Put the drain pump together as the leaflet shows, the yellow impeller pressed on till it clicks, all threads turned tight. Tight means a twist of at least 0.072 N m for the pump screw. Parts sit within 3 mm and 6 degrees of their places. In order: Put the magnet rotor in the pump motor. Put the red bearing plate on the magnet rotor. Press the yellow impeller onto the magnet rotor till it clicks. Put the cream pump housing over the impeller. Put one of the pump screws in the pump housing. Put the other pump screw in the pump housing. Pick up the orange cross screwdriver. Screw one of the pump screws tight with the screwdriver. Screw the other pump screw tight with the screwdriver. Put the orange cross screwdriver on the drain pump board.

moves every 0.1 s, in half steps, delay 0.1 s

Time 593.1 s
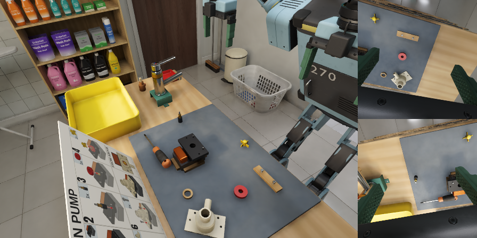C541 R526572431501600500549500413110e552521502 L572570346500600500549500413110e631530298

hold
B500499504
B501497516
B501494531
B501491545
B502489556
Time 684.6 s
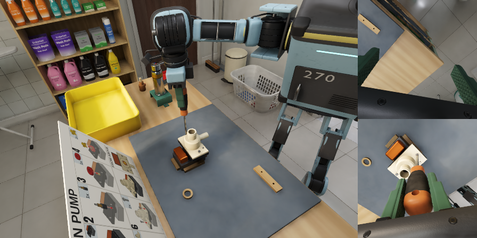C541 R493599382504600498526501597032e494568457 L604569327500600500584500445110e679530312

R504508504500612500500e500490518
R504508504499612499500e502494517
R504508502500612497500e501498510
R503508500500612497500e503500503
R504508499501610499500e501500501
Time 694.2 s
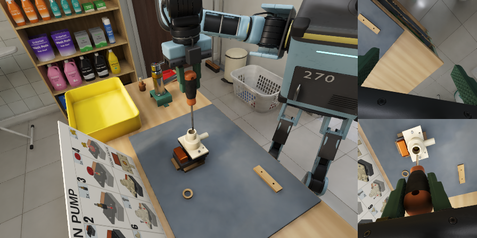C541 R500581370503600496581500558032e497554443 L604569327500600500584500445110e679530312

R513500472499392501500e507488472
R513502472499392501500e509484474
R510506478499392501500e506494473
R506514486499392501500e501508480
R503526492499392501500e501504489
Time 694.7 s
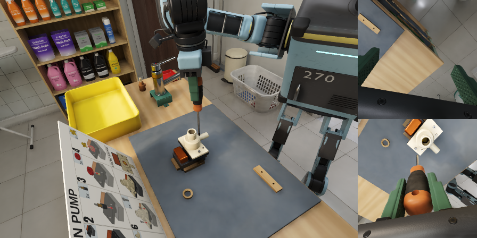C541 R503582363505600500492500600032e498553436 L604570327500600500584500445110e679531312

R502530493499392501500e500502494
R502530496499392501500e499506493
R502530496501392501500
R502530496501392501500
R502528496500400500500
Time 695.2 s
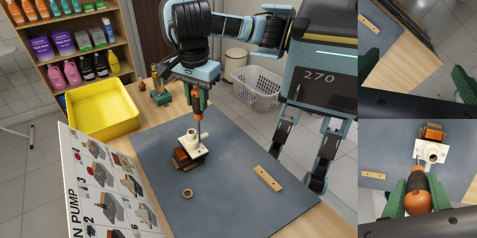C541 R504591362502600505406500535032e498556434 L604570327500600500584500445110e679531312

R500516497499438499500e499506499
R501504499500478500500
R500500500500496500500
R500500500
hold
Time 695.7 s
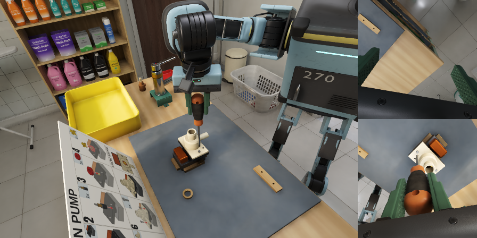C541 R504593361501600505400500507032e498557434 L604570327500600500584500445110e679531312

R500502500
R499512499500506500500
R499524499500510500500
R499528499500508500500
R499522499500512500500
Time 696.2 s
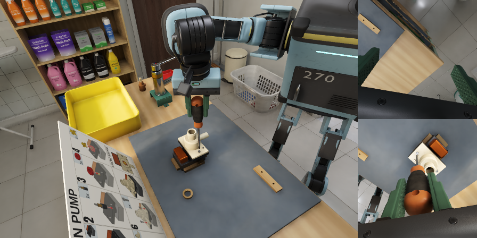C541 R503597361501600505401500512032e497559434 L604570327500600500584500445110e679531312

R499510501500548500500
R497504503500592500500e498500510
R496504504500612500500
R496504504499616499500e499492514
R496504504500614497500
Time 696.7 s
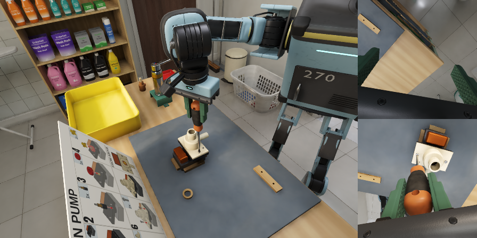C541 R503598362503600503432500573032e497558436 L604570327500600500584500445110e679531312

R498504504500614500500
R501504504500614500500e498496515
R501504504499616499500
R501504504499612499500e499492517
R503504503499610499500
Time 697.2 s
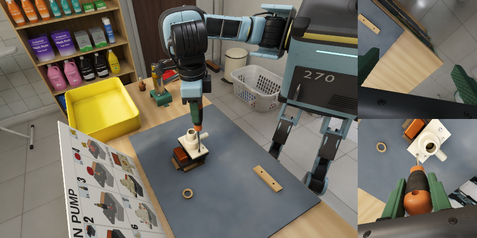C541 R503598363504600498534500594032e496557440 L604570327500600500584500445110e679530312

R503504500499610499500
R503504500499610499500e501492510
R504504499499610499500
R504504499499610499500
R504504496499610499500e503488503
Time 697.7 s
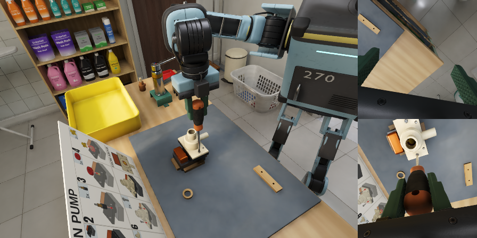C541 R504598364501600496598500518032e497555442 L604570327500600500584500445110e679531312

R504504496499610501500
R504504496499610501500
R503504495497608500500e503492495
R502504493499610499500
R500504492499614499500e506484489
